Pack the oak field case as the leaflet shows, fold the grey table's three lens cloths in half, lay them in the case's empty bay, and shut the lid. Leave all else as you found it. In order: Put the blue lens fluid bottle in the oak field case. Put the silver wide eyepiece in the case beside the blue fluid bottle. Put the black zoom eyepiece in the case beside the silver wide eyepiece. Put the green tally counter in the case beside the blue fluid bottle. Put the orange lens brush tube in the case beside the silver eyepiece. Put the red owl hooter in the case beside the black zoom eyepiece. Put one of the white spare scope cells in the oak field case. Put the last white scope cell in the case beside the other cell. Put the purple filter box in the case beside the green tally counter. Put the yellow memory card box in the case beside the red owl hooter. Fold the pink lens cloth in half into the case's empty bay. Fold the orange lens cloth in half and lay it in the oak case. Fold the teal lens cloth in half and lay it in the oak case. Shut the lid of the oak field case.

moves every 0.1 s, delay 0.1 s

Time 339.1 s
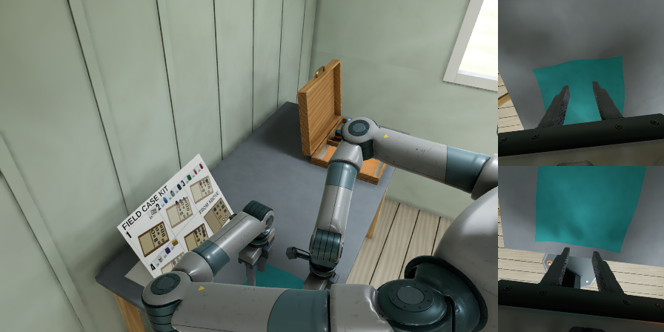C537 R549740397500600500552500585048e582640467 L507740422500600500552499585049e465660349

R496525503 L495521504
R495525503 L495520503500501501500
R495524502 L495518503
R495522502500501501500 L496516502
R496520502 L496514502
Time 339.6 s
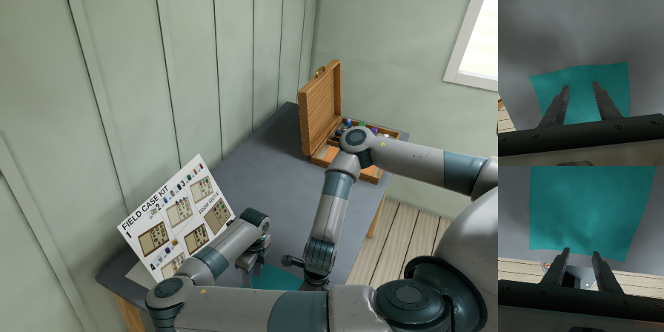C537 R546750398500600500552500585048e582647466 L505748424500600500553500585049e467664350

R497517502 L497511502
R498515502 L498509502
R498512502 L499506501
R498510501 L500504500
R499507500 L500502500
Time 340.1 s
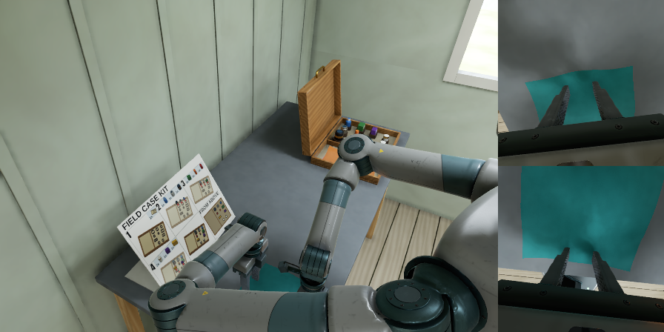C537 R545758399500600500553500585048e582652465 L503753425500600500553500585049e467666350

R499505500
hold
hold
hold
R501501500500500500497
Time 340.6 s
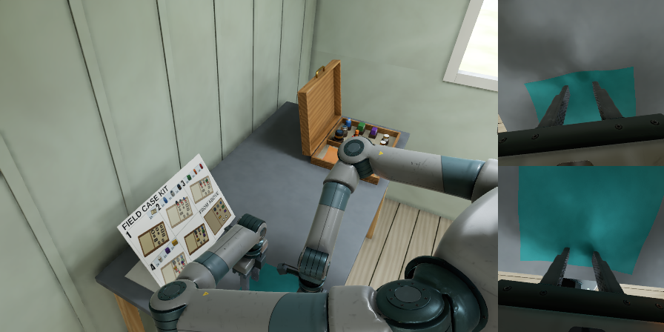C537 R544759399500600500553500585048e582654464 L503754425500600500553500585049e468667350

hold
hold
hold
R501501500500500501495
hold
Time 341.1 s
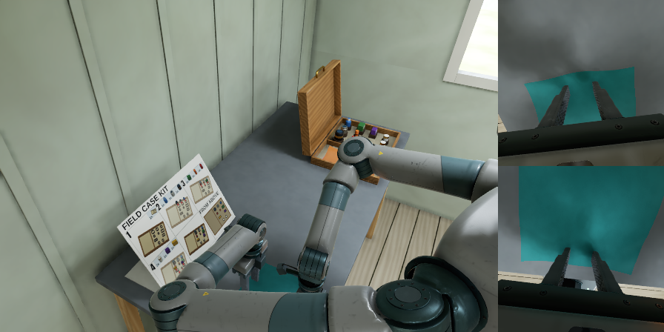C537 R544759399500600500553500585041e582654464 L503754425500600500553500585049e468667350

R501501500500500500496
hold
R501501500500500500495
hold
R501501500500500501495
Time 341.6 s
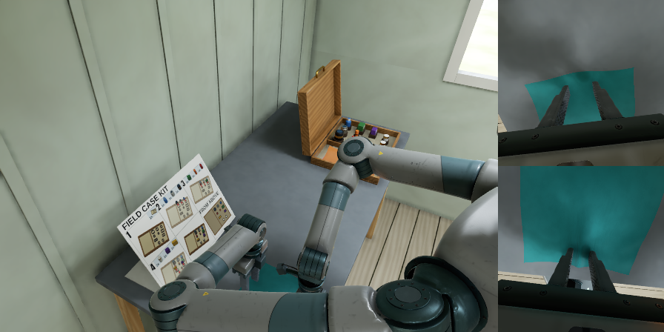C537 R544759399500600500553500585033e582654464 L503754425500600500553500585049e468667350

hold
hold
hold
R501501500500500500496
hold
hold
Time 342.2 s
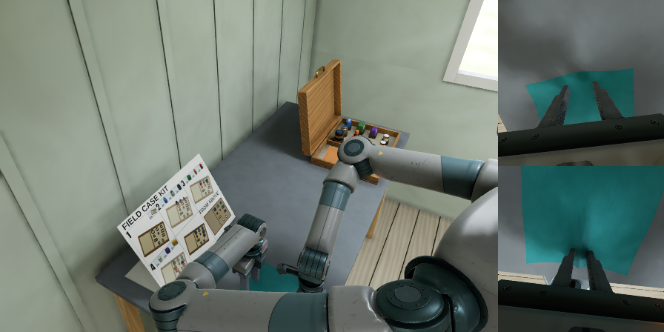C537 R544759399500600500553500585025e582654464 L503754425500600500553500585049e468667350

hold
R501501500500500501495
hold
hold
hold
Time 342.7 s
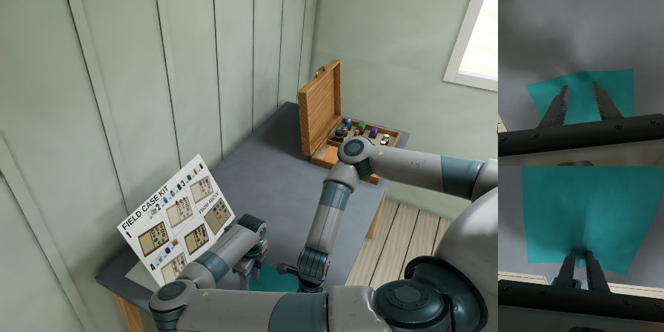C537 R544759399500600500553500585021e582654464 L503754425500600500553500585049e468667350

R501501500500500500496
hold
R501501500500500500495
hold
R502501500500500500497
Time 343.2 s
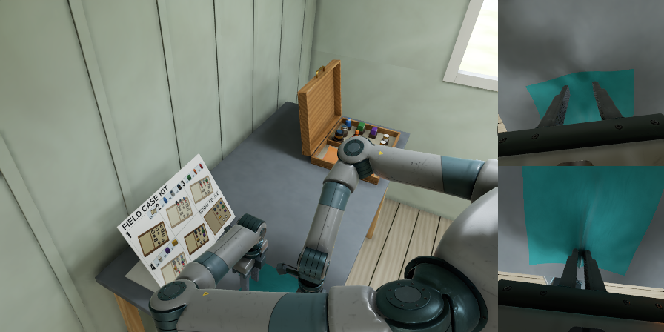C537 R544759399500600500553500585013e582654464 L503754425500600500553500585049e468667350

hold
R502501500500500500497
hold
R501501500500500501497
hold
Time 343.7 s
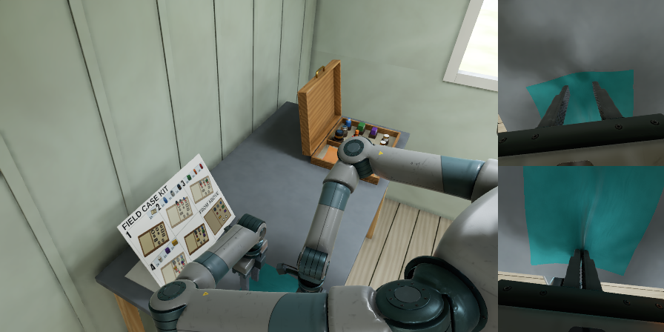C537 R544759399500600500553500585002e582654464 L503754425500600500553500585049e468667350

hold
hold
hold
R502501500500501500505
hold
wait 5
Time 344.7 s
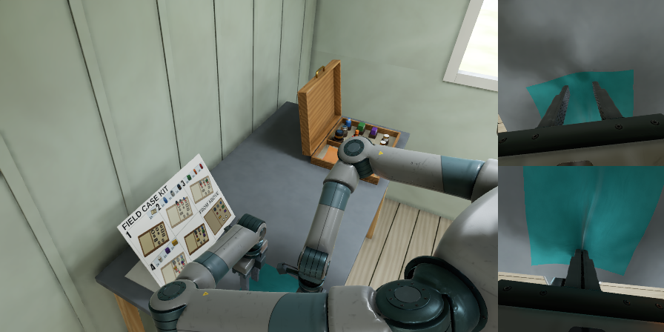C537 R544759399500600500553500585002e582654464 L503754425500600500553500585049e468667350

L501499499
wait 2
L501500500
L501502500
L501505499
L501508499
L501509499
L501509499
